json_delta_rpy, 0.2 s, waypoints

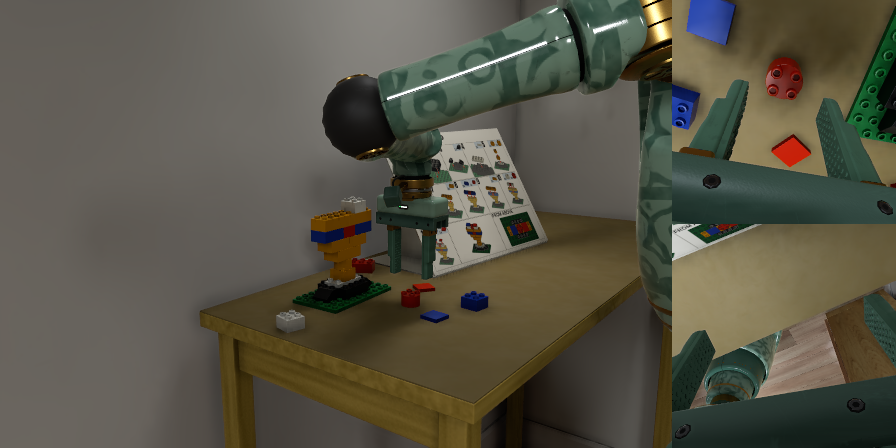R 543 -361 1188, 0 0 -100, 0 -100 0, 110. L 459 210 863, 0 1 -100, 97 25 0, 51. Base. Camera -269 876 1134, 80 -57 -19, -58 -81 -2

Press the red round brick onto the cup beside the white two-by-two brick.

{"right": {"position": {"x": -0.3, "y": -0.2, "z": 0.1}}, "left": {"position": {"x": 0.5, "y": -0.2, "z": -12.2}, "rotation": {"roll": 0.0, "pitch": -0.2, "yaw": 0.0}}, "base": {"forward": -0.1, "left": 0.0, "turn_left": 0.0}}
